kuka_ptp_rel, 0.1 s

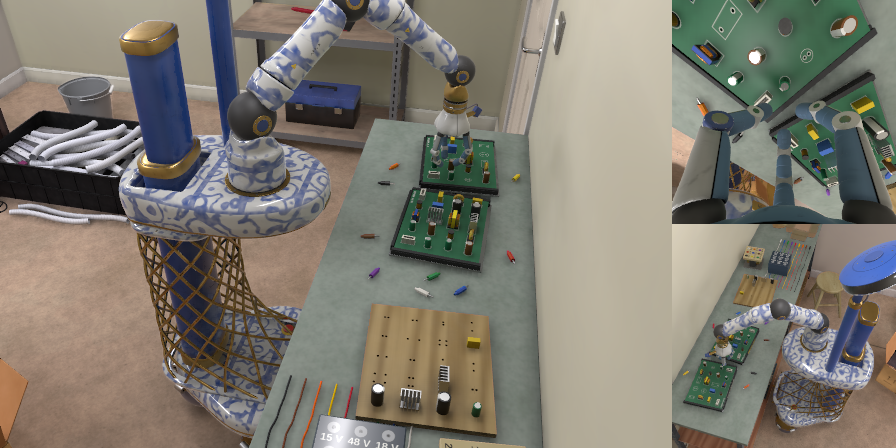R joints -45 42 -23 91 21 51 85, 507 253 97, -1 1 -100, 34 -94 -1, 32, tips 0 -24 146, 21 12 146, -21 12 147. Torso joints 539. Base. Camera 517 -1170 940, -17 78 -61, 98 22 0

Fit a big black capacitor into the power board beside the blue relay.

PTP_REL {A1 1.86, A2 -1.78, A3 -0.55, A4 3.47, A5 0.11, A6 -1.54, A7 -1.75}
GRIP(32.0)
